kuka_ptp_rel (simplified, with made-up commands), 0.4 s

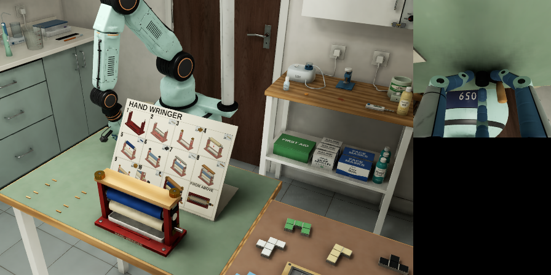R joints 16 28 136 -4 34 115, 208 -81 22, -41 5 -91, -56 -80 21, 35, tips 0 -25 146, 22 13 147, -22 13 147. Torso joints 301. Base. Camera 1246 833 816, -76 -41 -50, -48 88 1

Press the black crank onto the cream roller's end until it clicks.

PTP_REL {A1 -0.30, A2 0.04, A3 -0.09, A4 -0.43, A5 0.10, A6 0.66}
GRIP(18.4)
SET_thumb({thumb_x 0.0, thumb_y 4.1, thumb_z -1.0})
SET_index({index_x -6.8, index_y -4.0, index_z -3.0})
SET_middle({middle_x 7.1, middle_y -4.2, middle_z -3.1})
